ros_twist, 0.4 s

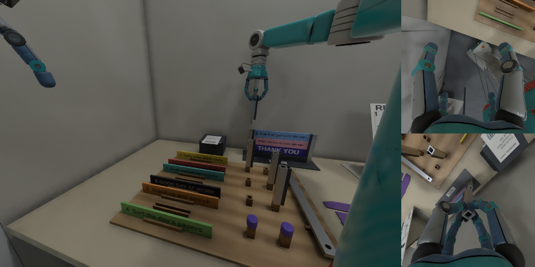R 409 -677 277, -2 2 -100, 42 -91 -3, 10, tips 0 -13 123, 14 0 124, 0 11 124, -16 0 123. L 420 6 324, 0 0 -100, 0 -100 0, 126, tips 0 73 123, 73 0 123, 0 -73 123, -73 0 123. Base. Head -46 17. Camera 143 -67 311, 66 -68 -30, -72 -70 0

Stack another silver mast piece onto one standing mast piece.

right_twist: {linear: {x: 0.006, y: -0.012, z: -0.036}, angular: {x: 0.00, y: -0.01, z: -0.01}}
right_gripper: {position: 0.000}
right_thumb: {thumb_x: 0.000, thumb_y: 0.000, thumb_z: 0.000}
right_index: {index_x: 0.000, index_y: 0.000, index_z: 0.000}
right_middle: {middle_x: 0.000, middle_y: 0.000, middle_z: 0.000}
right_ring: {ring_x: 0.000, ring_y: 0.000, ring_z: 0.000}
left_twist: {linear: {x: 0.000, y: 0.000, z: 0.000}, angular: {x: 0.00, y: 0.00, z: 0.00}}
left_gripper: {position: 0.126}
left_thumb: {thumb_x: 0.000, thumb_y: 0.000, thumb_z: 0.000}
left_index: {index_x: 0.000, index_y: 0.000, index_z: 0.000}
left_middle: {middle_x: 0.000, middle_y: 0.000, middle_z: 0.000}
left_ring: {ring_x: 0.000, ring_y: 0.000, ring_z: 0.000}
cmd_vel: {linear: {x: 0.000, y: 0.000}, angular: {z: 0.000}}
head: {pan: 0.00, tilt: 0.00}
